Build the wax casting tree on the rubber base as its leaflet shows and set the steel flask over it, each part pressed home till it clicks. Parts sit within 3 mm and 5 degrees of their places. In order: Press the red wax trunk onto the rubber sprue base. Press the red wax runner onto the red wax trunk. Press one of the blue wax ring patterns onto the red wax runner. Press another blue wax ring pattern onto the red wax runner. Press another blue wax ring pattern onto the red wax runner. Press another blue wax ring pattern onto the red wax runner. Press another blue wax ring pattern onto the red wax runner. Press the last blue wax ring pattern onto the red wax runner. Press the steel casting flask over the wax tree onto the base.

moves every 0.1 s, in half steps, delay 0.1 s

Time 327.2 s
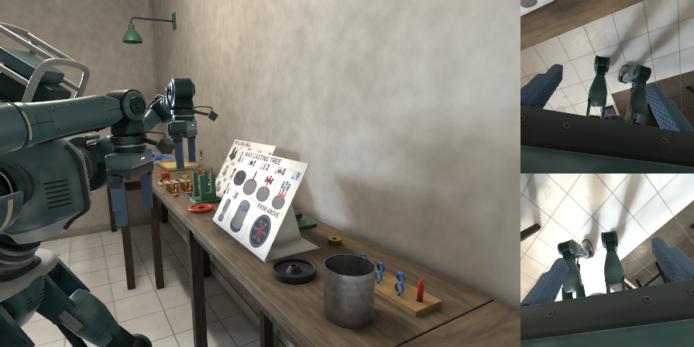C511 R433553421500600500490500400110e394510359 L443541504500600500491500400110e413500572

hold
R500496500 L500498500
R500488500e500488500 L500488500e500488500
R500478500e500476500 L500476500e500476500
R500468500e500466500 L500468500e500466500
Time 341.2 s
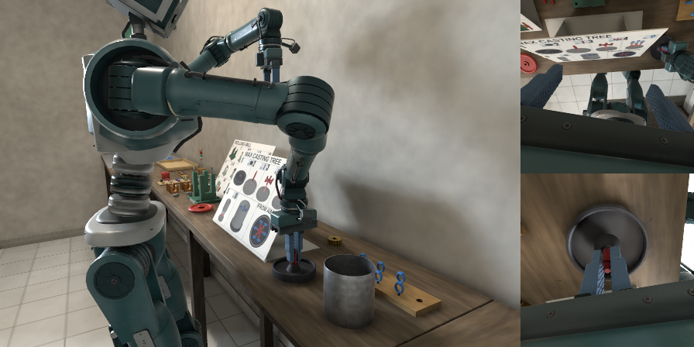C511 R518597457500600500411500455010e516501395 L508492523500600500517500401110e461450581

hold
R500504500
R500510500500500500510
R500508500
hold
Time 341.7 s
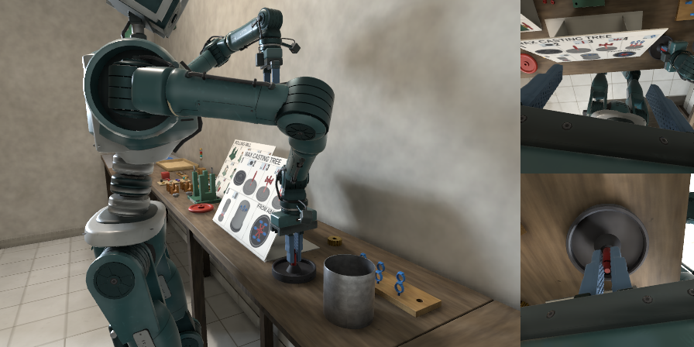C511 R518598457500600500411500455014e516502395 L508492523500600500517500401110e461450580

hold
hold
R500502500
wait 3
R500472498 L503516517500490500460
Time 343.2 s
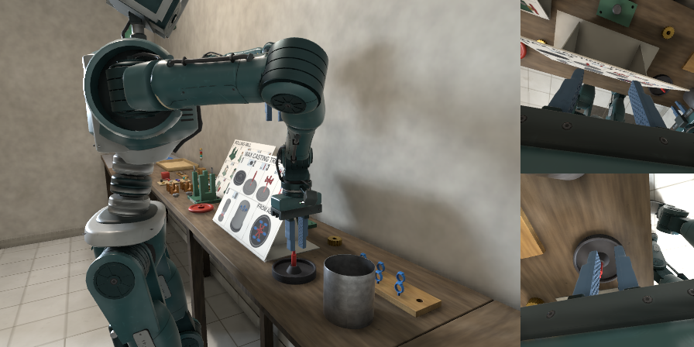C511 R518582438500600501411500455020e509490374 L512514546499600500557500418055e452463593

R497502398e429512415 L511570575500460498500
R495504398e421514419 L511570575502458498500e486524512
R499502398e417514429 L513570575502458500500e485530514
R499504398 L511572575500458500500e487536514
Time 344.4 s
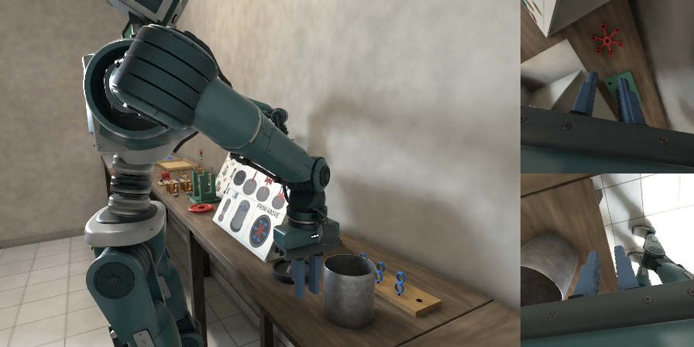C511 R516583393500600500411500455020e474493343 L518567586500600499598500480026e449484599

L502598502
L500580500
L500558500
L500530500
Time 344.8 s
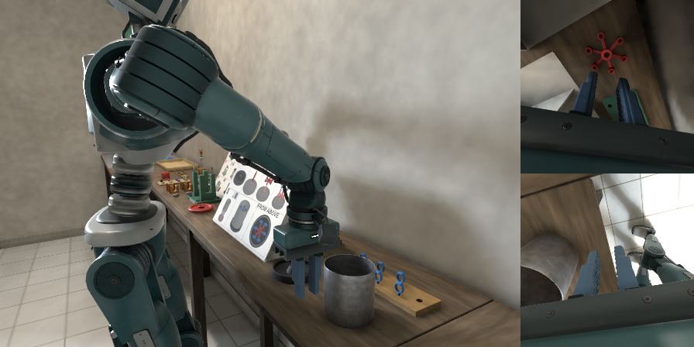C511 R516583393500600500411500455020e474493343 L518587587499600500598501480026e455492597

hold
hold
hold
hold
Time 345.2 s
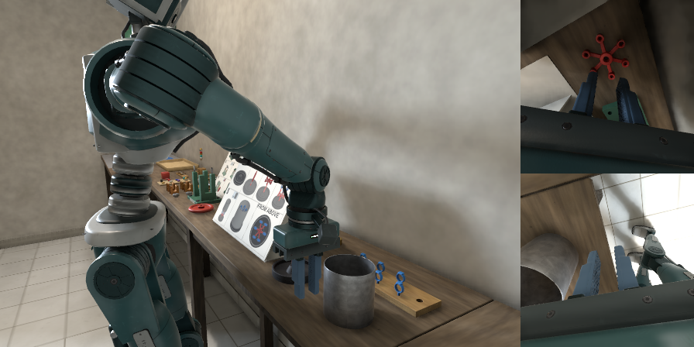C511 R516583393500600500411500455020e474493343 L518591587500600500598500480026e456494596

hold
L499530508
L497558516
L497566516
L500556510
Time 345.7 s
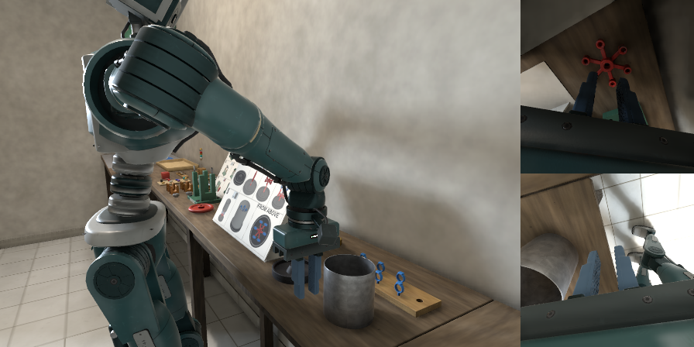C511 R516583393500600500411500455020e474493343 L518597588499600500598501480026e458497595

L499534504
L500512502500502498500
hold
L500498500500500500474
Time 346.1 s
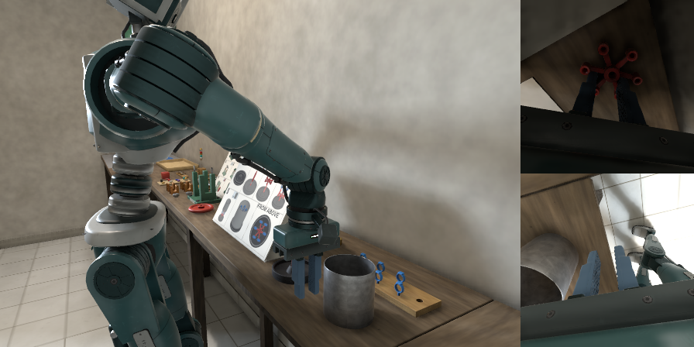C511 R516583393500600500411500455020e474493343 L518605590500600500598500479026e460502594

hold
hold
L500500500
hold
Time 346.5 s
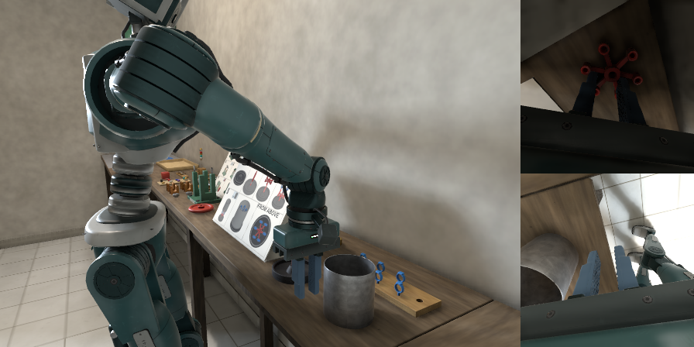C511 R516583393500600500411500455020e474493343 L518605590500600500598500479026e460501594

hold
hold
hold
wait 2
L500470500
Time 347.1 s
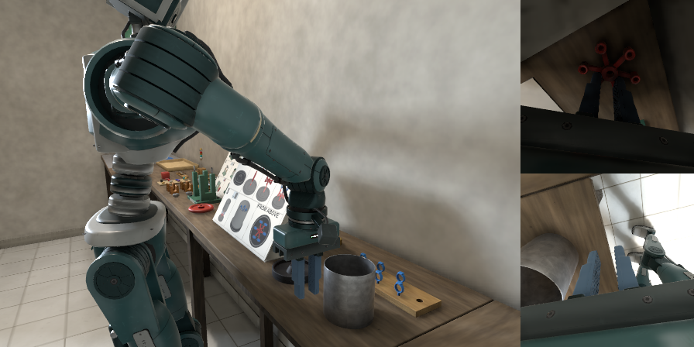C511 R516583393500600500411500455020e474493343 L518605590500600500598500479017e460501594

L501438496
L503414484
L503402472
Re500500498 L504396464e478450512
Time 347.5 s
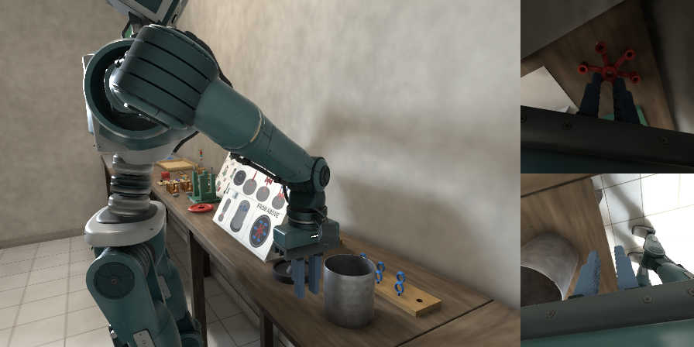C511 R516583393500600500411500455020e474493343 L518594588500600500598500479017e456496596

L505396460e483454507
L507398457498502500500e487462504
L512398455498506500500e496464499
L512402453500508502500e501464496
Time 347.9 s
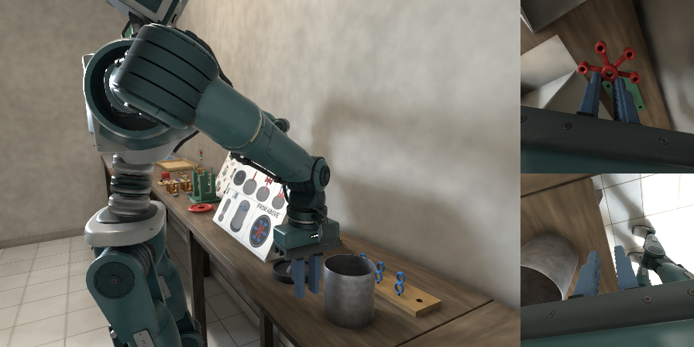C511 R516583393500600500411500455020e474492343 L519571580501600500598499479017e452486598

L515402450500508502500e510464492
L516404444500508500500e514464488
L515410438500508500500e521462483
L515418425500512500500
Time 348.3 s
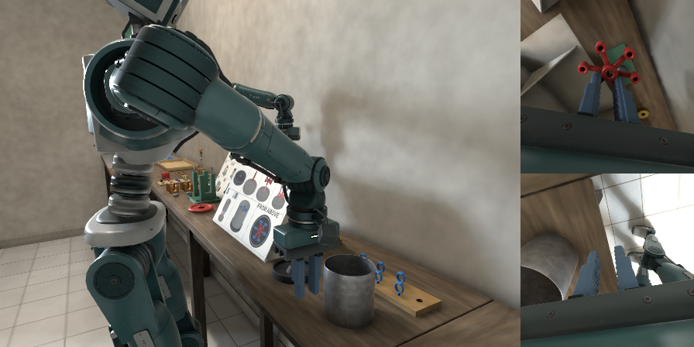C511 R516583393500600500411500455020e474493343 L522549569500600500596500473017e453478597

L517430416500516500500
L516448405500518500500
L514462397500520502500
L512474393500522500500e554474455
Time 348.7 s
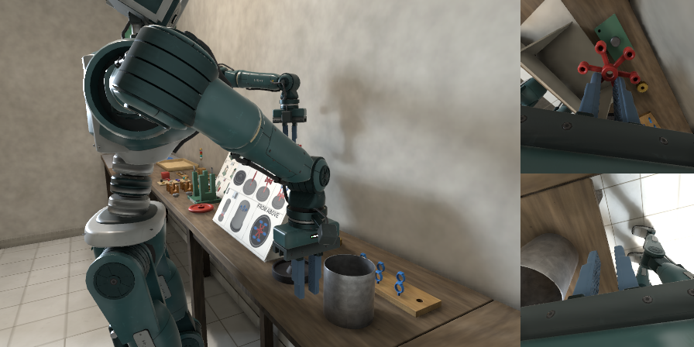C511 R516583393500600500411500455020e474493343 L525534551501600500593500463017e461471591

L513480391498522500500e556474449
L513482389498522500500
L513484389500522500500
L511484390500520500500
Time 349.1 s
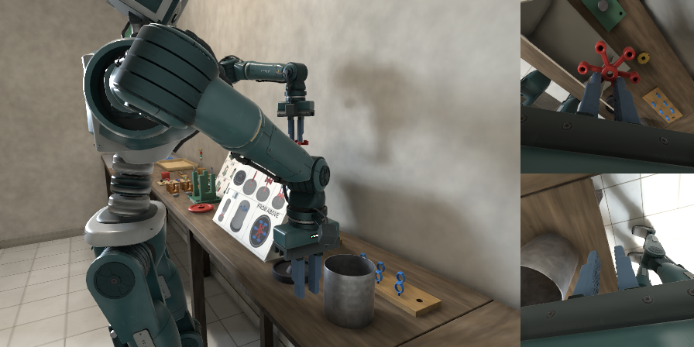C511 R516583393500600500411500455020e474492343 L528529528500600500585500448017e473466580

L511484390498520500500
L509486390498522500500e546486423
L505490387500522500500
L497500388500522498500
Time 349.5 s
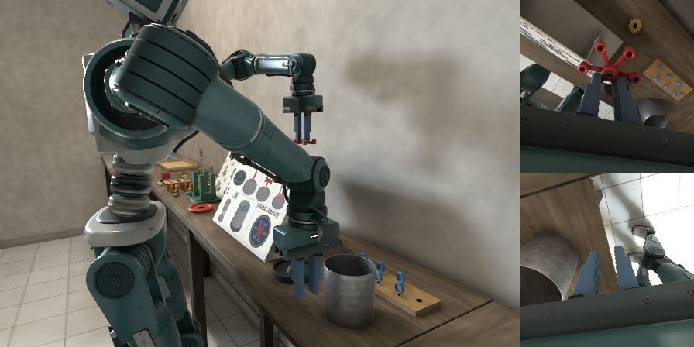C511 R516583393500600500411500455020e474492343 L530526503500600500576500435017e485463564

L488512390498522500500
L478524395498522500500
L471534400500520500500
L465548407500520498500e520514430
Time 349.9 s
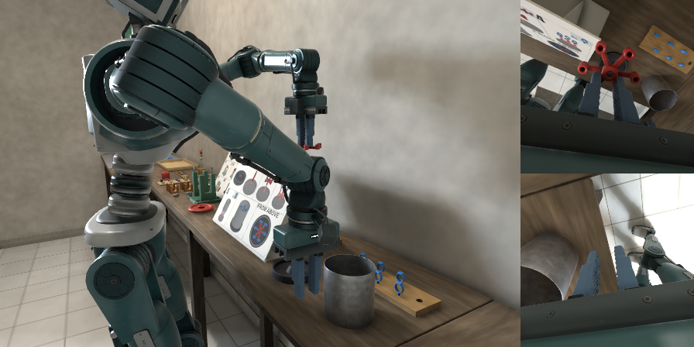C511 R516583393500600500411500455020e474493343 L527528480500600500564500423017e493464546

L466560417500520500500e517520436
L469578434500518500500
L478592450498514500500
L487604469498508500500
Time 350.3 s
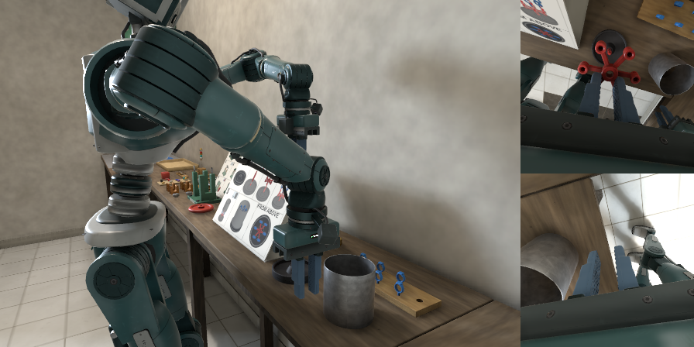C511 R516583393500600500411500455020e474493343 L520541462500600501553501415017e497469532

L494608485500506500500
L499612496500506500500
L500608500
L500588500498504500500
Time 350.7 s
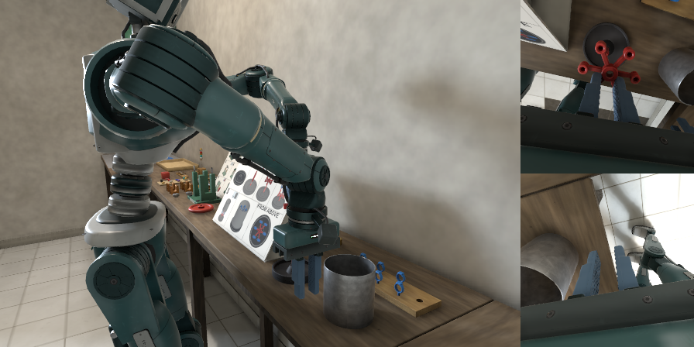C511 R516583393500600500411500455020e474493343 L518565457500600500547500412017e500482525

L502564500
L502532500500502498500
hold
hold
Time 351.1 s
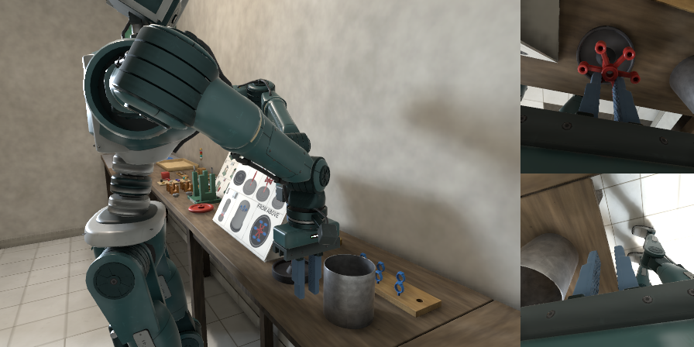C511 R516583393500600500411500455020e474493343 L518579457500600500546500411017e500491523

L500500500
L498502500
L492514497
L487524496
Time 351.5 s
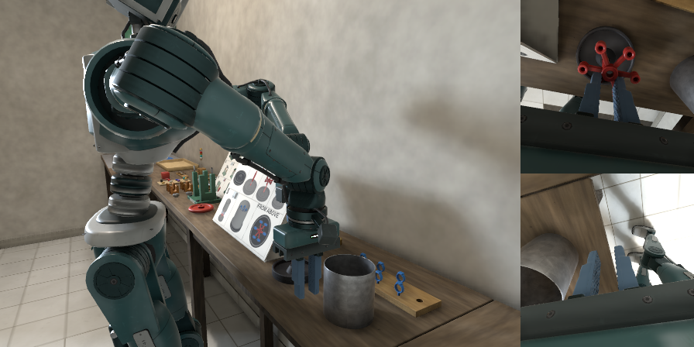C511 R516583393500600500411500455020e474493343 L518579457500600500545500411017e500491523

L483530495
L485530495
L490528496e498510486
Re498500502 L498526498e500514490
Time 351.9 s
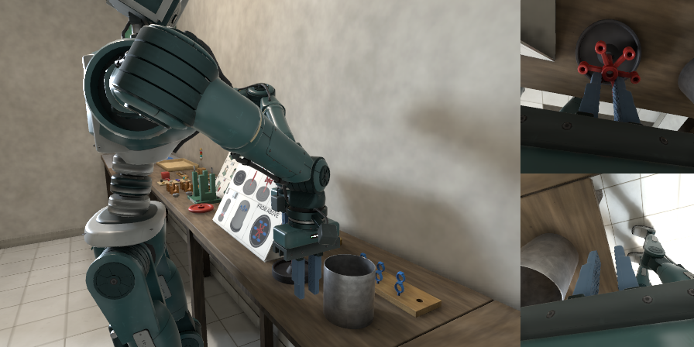C511 R516583393500600500411500455020e474493343 L515585456500600500545500411017e500494522

L500526500e499516494
L500524500
L500520500
L500522500e498524500
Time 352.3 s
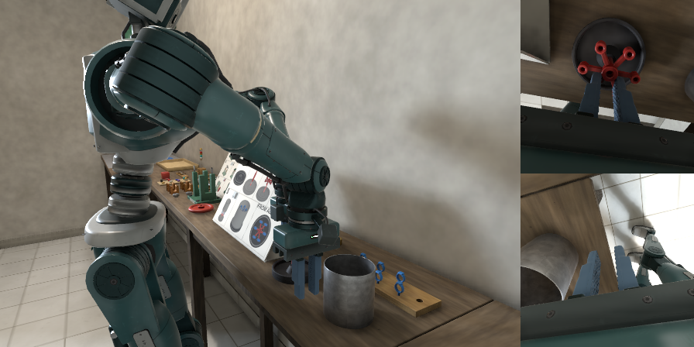C511 R516583393500600500411500455020e474493343 L514591456500600500545500411017e500497520

L500526500e497534504
L500534502500500502500e495538503
L500536502
L500532502
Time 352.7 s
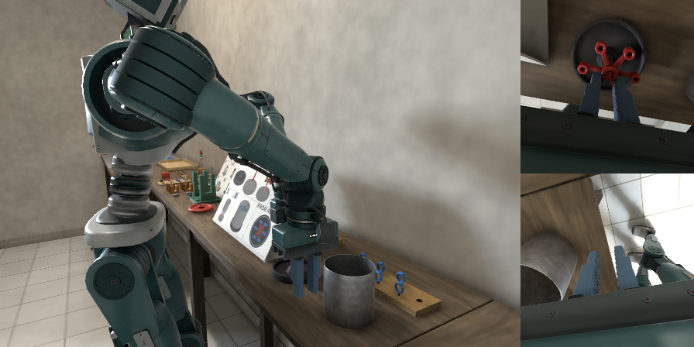C511 R516583393500600500411500455020e474493343 L514591456501600501546500411017e499500520

L500522502
L500510502
L500500502
L500490500
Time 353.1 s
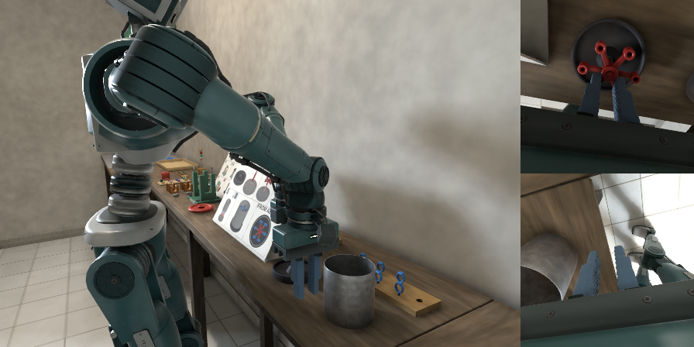C511 R516583393500600500411500455020e474493343 L514591456501600500546500411017e499501521

L500488500
hold
hold
L500498500
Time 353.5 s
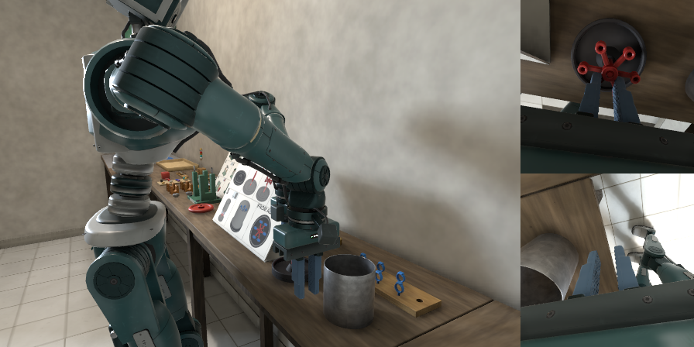C511 R516583393500600500411500455020e474493343 L514590456500600500545500411017e499500521

hold
L500506500
L500510500500500500510
L500508500500500500508
hold
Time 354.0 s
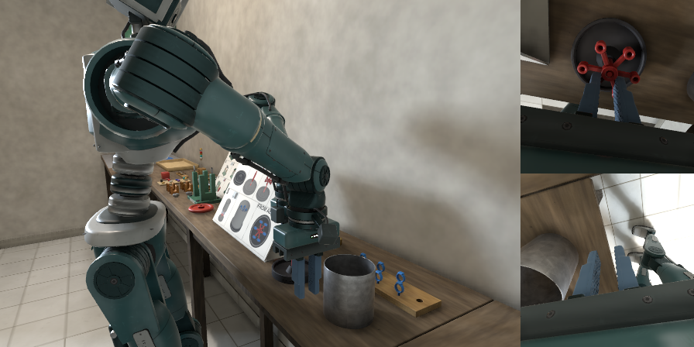C511 R516583393500600500411500455020e474493343 L514591456500600500545500411023e499501521

hold
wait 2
R511476506 L498470502
R526454515 L494438509
R552458529 L486422536
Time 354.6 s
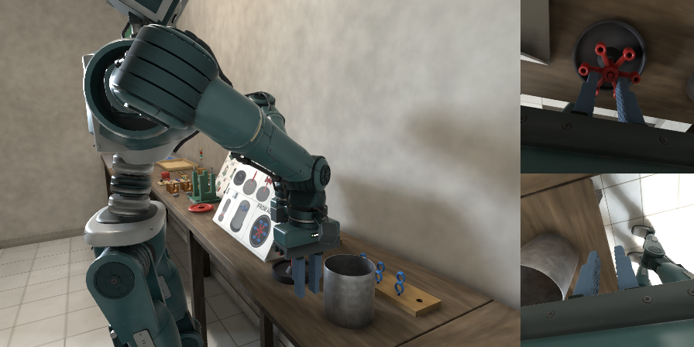C511 R517581394500600500411500455020e474492343 L514589456500600500545500411025e500499522

R578474542 L475426563
R591482550 L472430578
R592486552 L467434586
R591486550e572488563 L465436587
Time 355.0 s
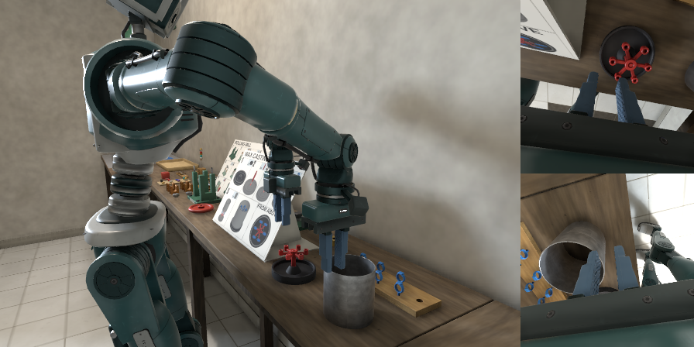C511 R532574402500600500411500455020e487490350 L510573468500600500546500411025e500487536

R591486550 L465438587e468448590
R591486550 L465438587e460450589
R589494550 L465438587e450450589
R585512547 L465440585
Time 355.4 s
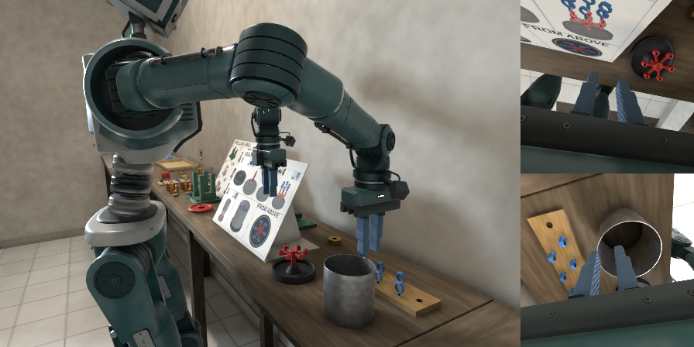C511 R552571412500600500411499455020e502488365 L503559486500600500546500411025e493475556

R582530543 L465438585
R563560533 L465438585
R541582523502498498500 L467442584
R521580510 L474454567
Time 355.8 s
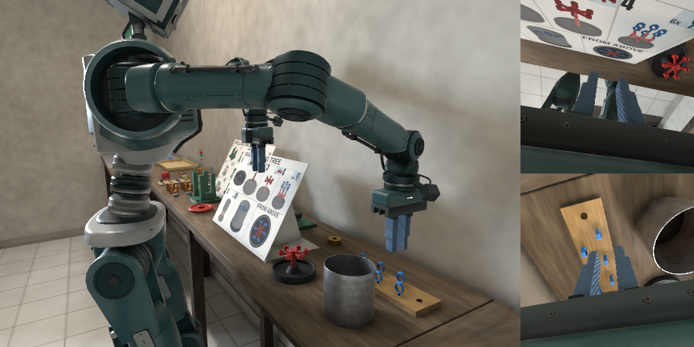C511 R569578421499600499411499455020e513495382 L495546505500600500546500411025e478468575

R508562501500500498500 L482468546500500500500
R502536498 L490484523e473492518
hold
R498502498
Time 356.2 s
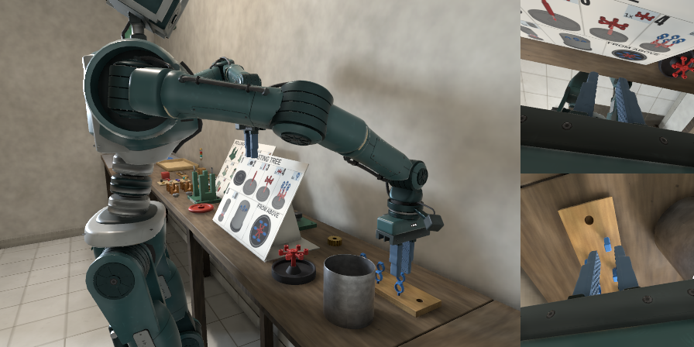C511 R572591423500600500411500454020e514503389 L491538515501600499546499411025e467466585

hold
R500504498
R500522500
R498540502
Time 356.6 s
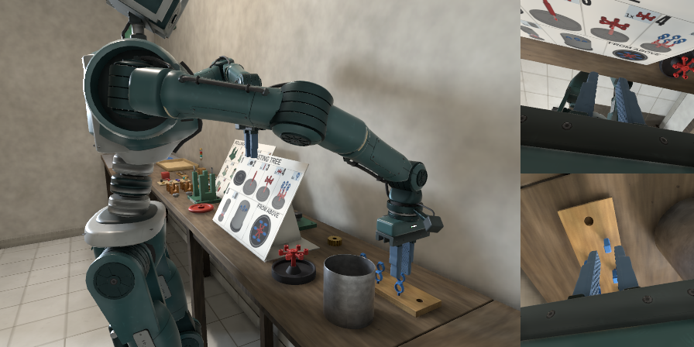C511 R572591422500600500411500454020e514503388 L491538515500600500546500411025e467465585

R498548500
R498544500
R500526500
R500508500
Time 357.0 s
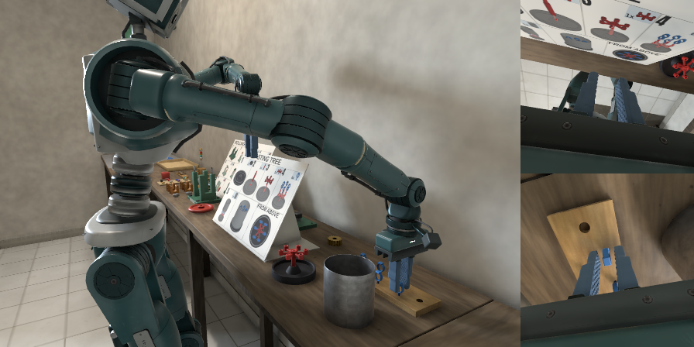C511 R572600423500600500411500454020e514509392 L491538515500600500546500411025e467465585

hold
R500500500500500500480
hold
R500500500
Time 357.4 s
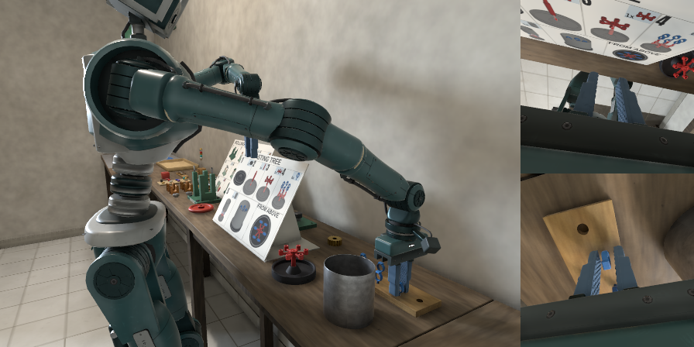C511 R572601422500600500411500454014e514510392 L491538515500600500546500411025e467465585

hold
hold
hold
R498472500
R491444505
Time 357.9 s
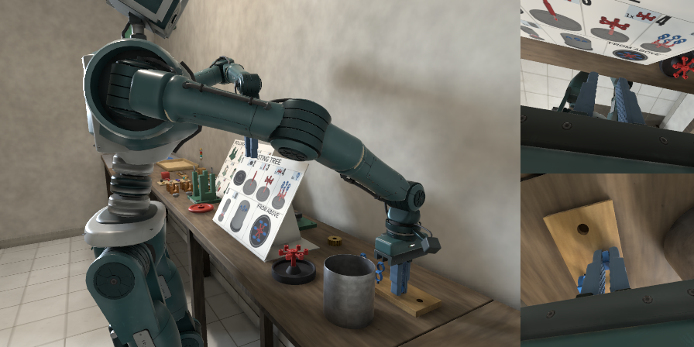C511 R572601423500600500411500454008e514510392 L491538515500600500546500411025e467465585

R467436517 L500498500
R438448532
R422458541
R415468546500498502500
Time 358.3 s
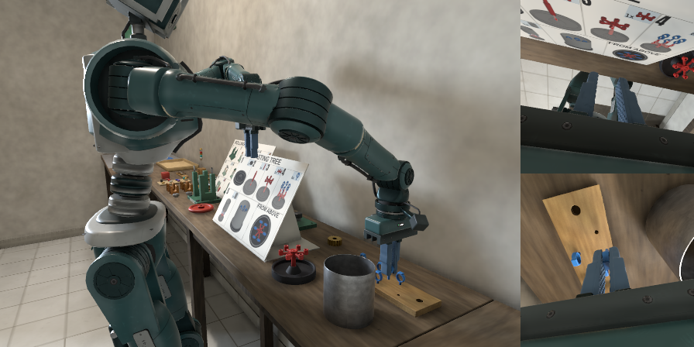C511 R565590426501600500411501454008e513501384 L491538515500600500546500411025e467465585

R411474548e495468483
R411474548
R411472548
R411472548
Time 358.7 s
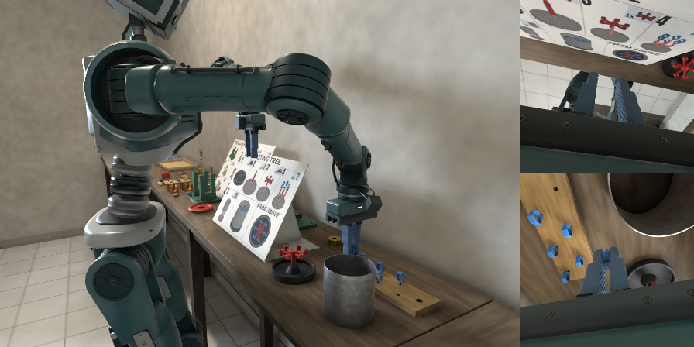C511 R546583437500600500411500454008e512494380 L491538515500600500546500411025e467466585

R413474546500498502500
R417476545
R433482535
R453486524500500500500
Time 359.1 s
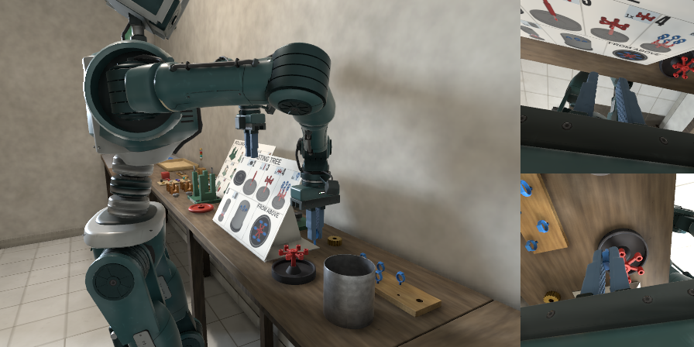C511 R527577447500600500412500453008e512491381 L491538515500600500546500411025e467466585

R478492512
R493498505
hold
hold
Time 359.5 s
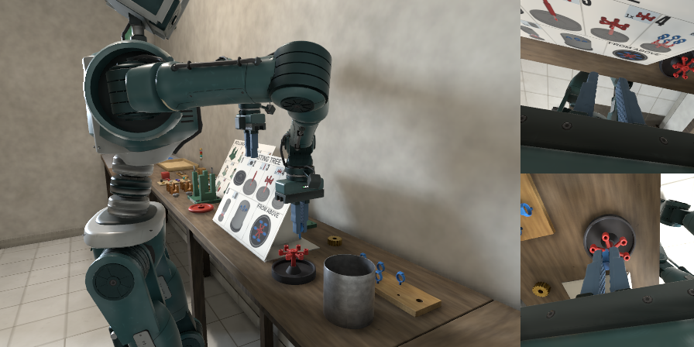C511 R521575450500600500412500453008e513490383 L491538515500600500546500411025e467466585

R502526498500496500500
R505548497500492500500
R505552497
R502544500e504520513
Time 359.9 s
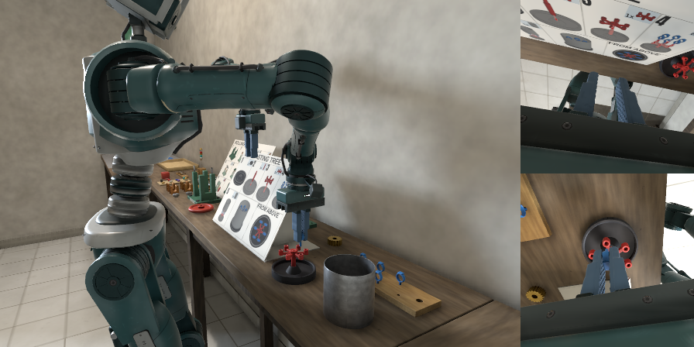C511 R521582450499600500413500450008e513493383 L491538515500600500546500411025e467466585

R500536500e504514513
R500530500
R500528500
R498532500
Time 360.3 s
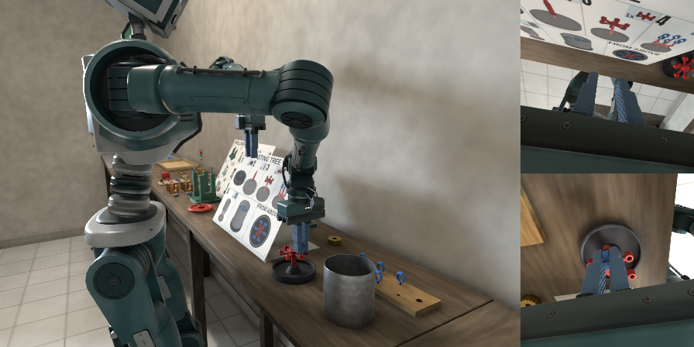C511 R522588450500600500413500450008e514496386 L491538515500600500546500411025e467465585

R498534500
R496532499
R494522499
R494510499
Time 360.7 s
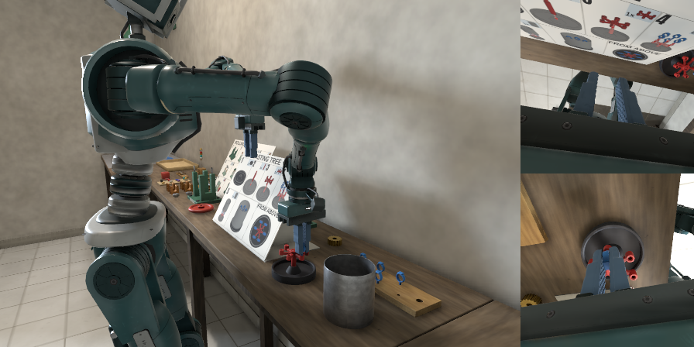C511 R522588450501600501414501450008e514496386 L491538515500600500546500411025e467465585

R496500499
R496492499
R498492500
hold
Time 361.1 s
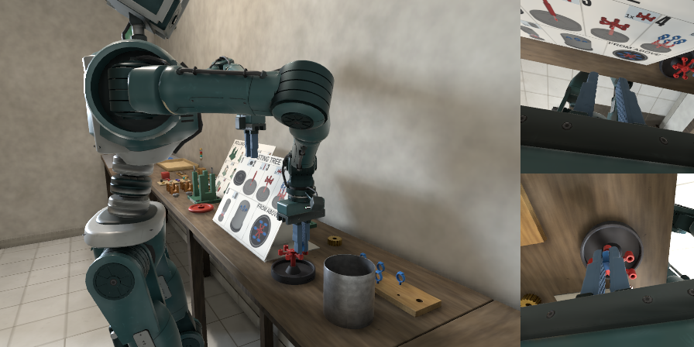C511 R521587450500600500413500450008e514496385 L491538515500600500546500411025e467466585

hold
hold
R500502500
R500506500500500500510
R500504500500500500507
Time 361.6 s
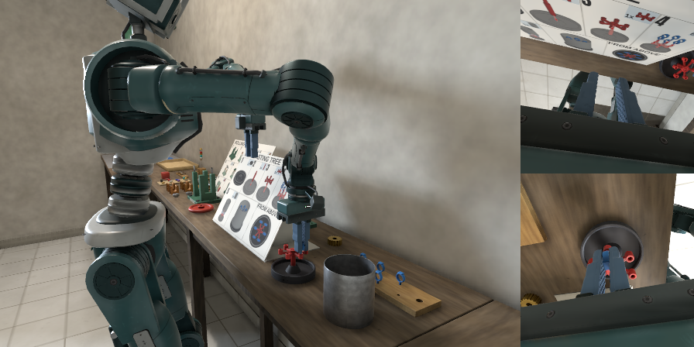C511 R522588450500600500413500450008e514496385 L491538515500600500546500411025e467465585

hold
hold
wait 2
R500474500
R500446498
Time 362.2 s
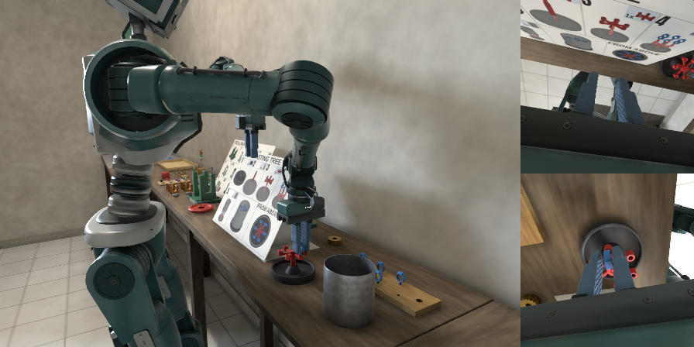C511 R522588450500600500413500450015e514496385 L491538515500600500546500411025e467465585

R511424496
R526418492500500500505
R555448485e494468489
R581488479500502500500
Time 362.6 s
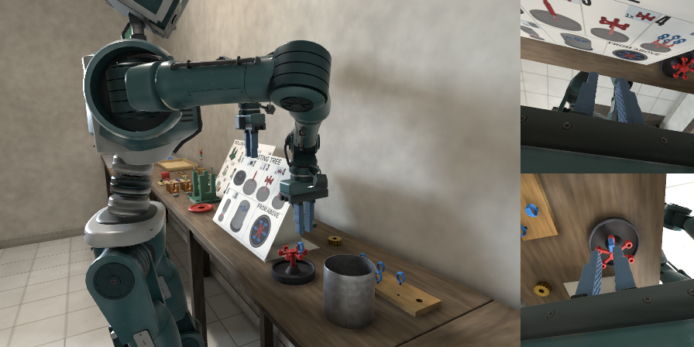C511 R524573449500600500413500450020e513489381 L491538515500600500546500411025e467465585

R592520475
R590536475500502502500
R589542477500502500500
R589542477500504498500
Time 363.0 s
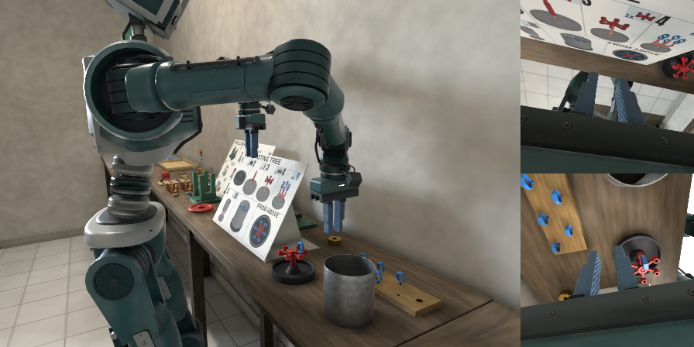C511 R542575444499600500413499451020e513490382 L491538515500600500546500411025e467466585

R589542477
R590544475500502500500
R587542476500502500500
R583540480500502498500
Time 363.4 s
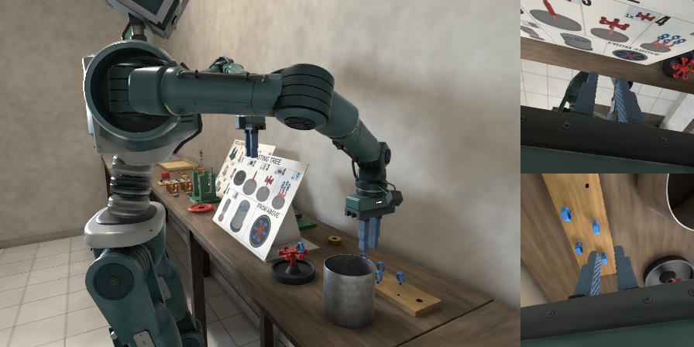C511 R562584438499600500412499453020e515498390 L491538515500600500546500411025e467466585

R566532483500502498500
R545522487
R523512494
R508504499
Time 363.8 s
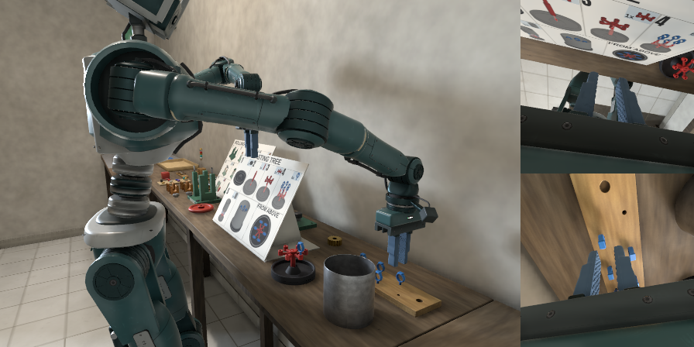C511 R576591434499600500411499454020e517506400 L491538515500600500546500411025e467466585

hold
hold
R500520500
R500540500
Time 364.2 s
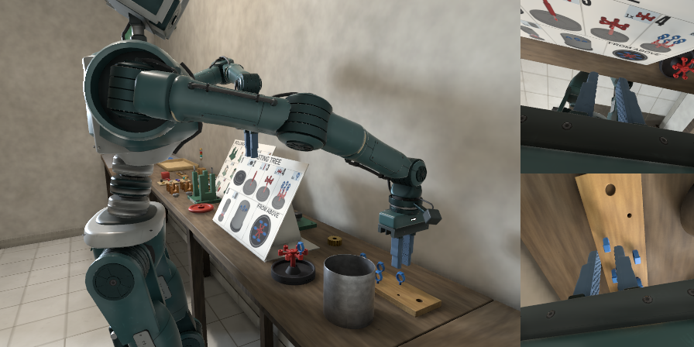C511 R577592434500600500411500454020e517507401 L491538515500600500546500411025e467466585

R500548502
R502542500
R500526500500502498500
hold
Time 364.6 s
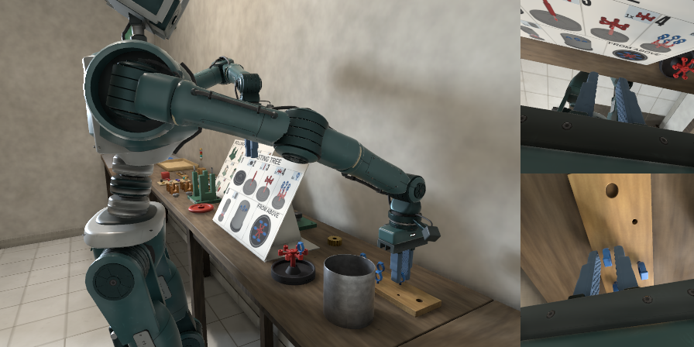C511 R577601434500600500411500454020e516513406 L491538515500600500546500411025e467466585

R500500498500500500500
R500500500500500500480
hold
hold
